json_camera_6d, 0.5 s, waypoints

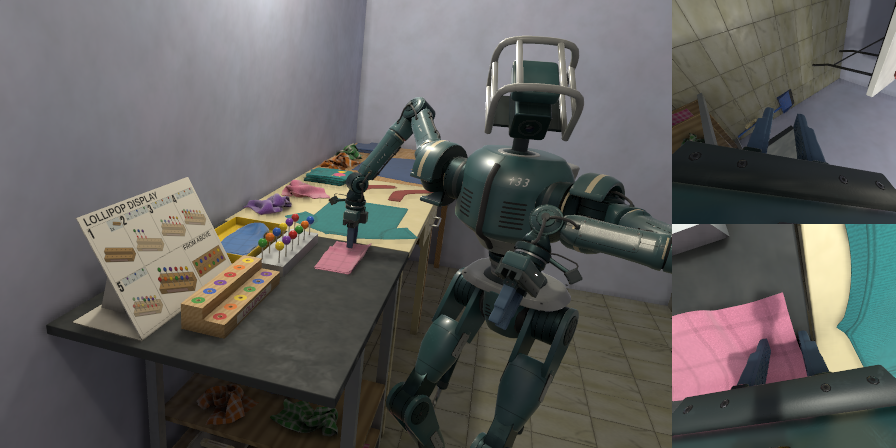R 54 63 1806, -8 95 29, 30 -26 92, 38. L 310 181 1003, -47 87 -11, -56 -39 -73, 28. Base. Camera 659, 7 -94 -33
{"right": {"position": [0.054, 0.063, 1.806], "rotation": [-0.952, -0.160, 0.262, 0.296, -0.259, 0.919], "gripper": 0.038}, "left": {"position": [0.310, 0.181, 1.003], "rotation": [0.683, 0.288, -0.671, -0.556, -0.392, -0.733], "gripper": 0.028}, "base": [0.000, 0.000, 0.000]}

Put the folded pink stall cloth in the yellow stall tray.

{"right": {"position": [0.051, 0.068, 1.804], "rotation": [-0.953, -0.154, 0.263, 0.295, -0.258, 0.920], "gripper": 0.029}, "left": {"position": [0.309, 0.180, 1.003], "rotation": [0.684, 0.289, -0.670, -0.556, -0.389, -0.735], "gripper": 0.028}, "base": [0.000, 0.000, 0.000]}
